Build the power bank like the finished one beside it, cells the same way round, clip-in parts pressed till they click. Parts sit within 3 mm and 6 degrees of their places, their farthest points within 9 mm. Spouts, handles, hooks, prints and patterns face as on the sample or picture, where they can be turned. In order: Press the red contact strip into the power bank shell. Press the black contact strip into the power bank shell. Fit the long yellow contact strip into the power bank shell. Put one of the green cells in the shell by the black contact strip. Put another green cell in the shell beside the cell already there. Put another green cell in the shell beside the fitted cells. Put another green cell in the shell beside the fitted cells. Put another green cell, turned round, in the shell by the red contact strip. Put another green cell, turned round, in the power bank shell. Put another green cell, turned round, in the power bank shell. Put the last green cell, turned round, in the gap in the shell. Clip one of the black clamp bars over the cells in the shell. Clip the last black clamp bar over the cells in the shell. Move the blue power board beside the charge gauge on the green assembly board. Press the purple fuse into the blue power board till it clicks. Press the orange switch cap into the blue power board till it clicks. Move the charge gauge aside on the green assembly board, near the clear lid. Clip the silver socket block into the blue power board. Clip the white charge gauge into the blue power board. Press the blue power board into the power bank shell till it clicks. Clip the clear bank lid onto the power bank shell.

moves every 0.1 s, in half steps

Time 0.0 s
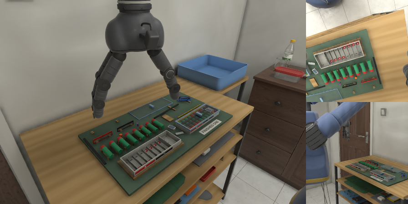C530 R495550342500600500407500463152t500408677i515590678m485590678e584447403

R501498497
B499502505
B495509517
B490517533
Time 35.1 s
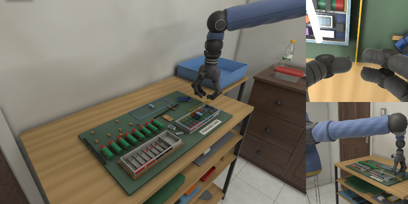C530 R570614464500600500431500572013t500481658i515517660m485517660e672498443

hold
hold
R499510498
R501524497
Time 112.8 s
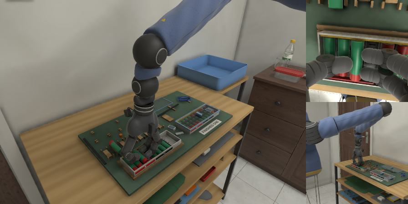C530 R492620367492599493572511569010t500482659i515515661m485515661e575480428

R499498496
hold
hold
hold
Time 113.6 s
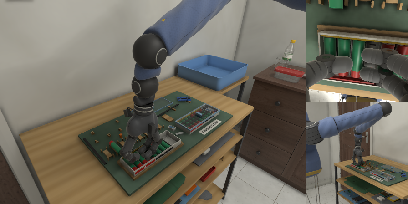C530 R492620367492599493572511569011t500482659i515516661m485515661e575480428

Ri500504500m500504500
hold
hold
hold
R501496497t500501499m500500499
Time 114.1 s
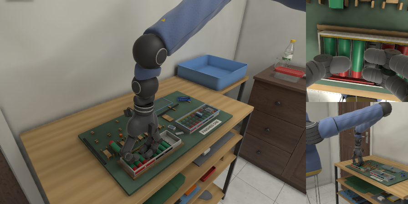C530 R492620367492599493572511569017t500479659i515519661m485519661e575480428

R501492497
R497484499i500499499e501488496
R494472500502500499500
R474466510505500494500
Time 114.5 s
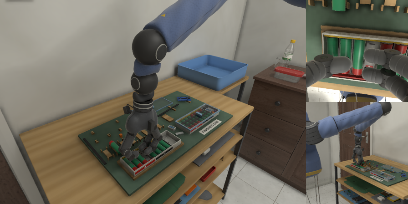C530 R492617367493599493572510569016t500480658i515518660m485519660e575477427

R441470527509500489500
R414482541516500485500
R403492545519500481500
R414498539516500485500e398492423
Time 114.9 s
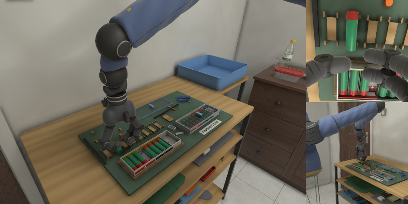C530 R475614376504600503572495569016t500480658i515518660m485519660e559473416

R438502530512500490500e428502445
R464502520507500496500
hold
hold
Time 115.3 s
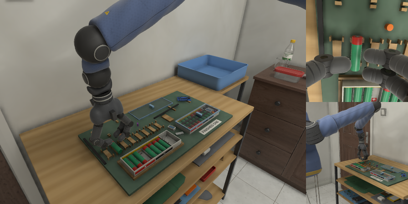C530 R468615380508600506572490569016t500480658i515518660m485519660e550473408

hold
R499498496
hold
R499500498
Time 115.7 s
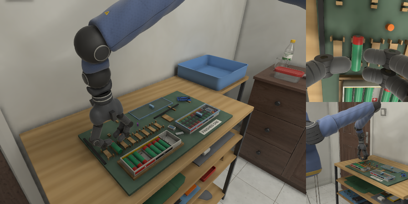C530 R468615380507599507571490569016t500480658i515518660m485519660e550473408

R502510499
R502522499502502499500
R502528499
R499524498
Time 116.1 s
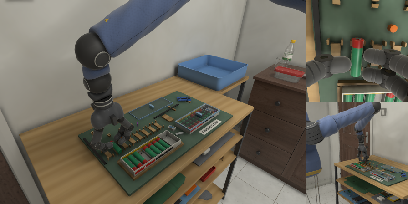C530 R468619380508599507572489568016t500480658i515518660m485519660e548476408

R499516498
R501510497
R501504497
hold
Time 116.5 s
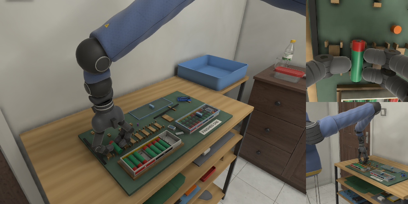C530 R468622380508599507572489568016t500480658i515518660m485519660e548478408

hold
Rt500503500i500497500m500496500
Rt500505500i500495500m500495500
Ri500495500m500495500
Rt500500501i500500499m500500499
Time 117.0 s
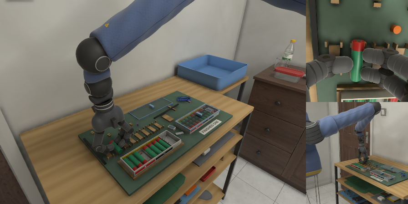C530 R468622380508599507572489568011t500483659i515516661m485516661e548478408

Rt500501498i500498498m500498498
Rt500502498i500497498m500497498
Rt500504497i500496498m500495498
R499494496
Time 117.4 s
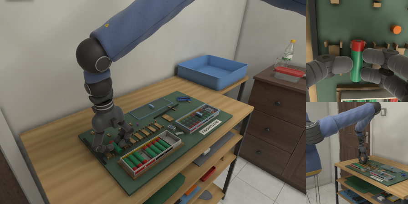C530 R468622380508599507572489568011t500483658i515516660m485516660e548478408

R499490496
R501480496500504500500
R503472497500512500500
R511468495501534502500
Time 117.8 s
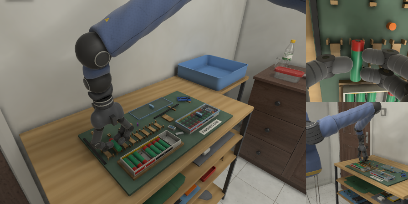C530 R468618380508599507576490564011t500482659i515516660m485516660e549477409

R520472492501556502500
R526478490501574502500e528516531
R528484489501582504500e529524533
R526488488503584503500e529528533
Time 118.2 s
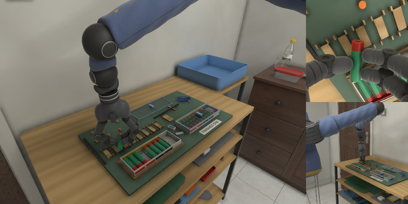C530 R474614378508600503598492516011t500482659i515516660m485516660e555478415

R526492488503586501500e529534533
R524494490503586501500e525530528
R524496490503586501500e525528526
R522494489504586501500
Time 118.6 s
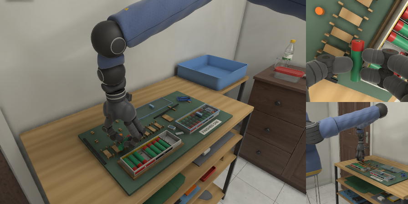C530 R479613376507600500589494455011t500482659i515516660m485516660e561484421

R524496488504586501500e517514516
R522496489504586501500e515494508
R522496491504586499500e516500510
R522496489504586499500e517516516
